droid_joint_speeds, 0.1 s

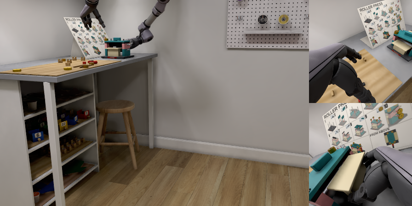R joints -16 25 61 121 -56 -53, 254 -260 857, 1 88 -48, 100 -2 -1, 78, tips 15 2 124, 25 95 126, 5 95 126, -12 43 56, -28 40 50. L joints -55 15 135 38 -46 -7, 160 200 1010, -12 -41 -91, -98 22 3, 96, tips 15 10 124, 26 -104 125, 5 -104 126, -11 -40 66, -27 -38 59. Torso joints 774. Base. Camera -810 1622 998, 39 -89 -24, -92 -40 -1

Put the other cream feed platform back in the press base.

[-0.05, -0.06, 0.13, -0.08, 0.08, 0.06, 0.34, 0.000, 0.000, 0.000, 0.000, 0.000, 0.000, 0.000, 0.000, 0.000, 0.000, 0.000, 0.000, 0.000, 0.000, 0.000, 0.00, 0.00, 0.00, 0.00, 0.00, 0.00, 0.00, 0.000, 0.000, 0.000, 0.000, 0.000, 0.000, 0.000, 0.000, 0.000, 0.000, 0.000, 0.000, 0.000, 0.000, 0.000, 0.000, 0.000, 0.000, 0.00]
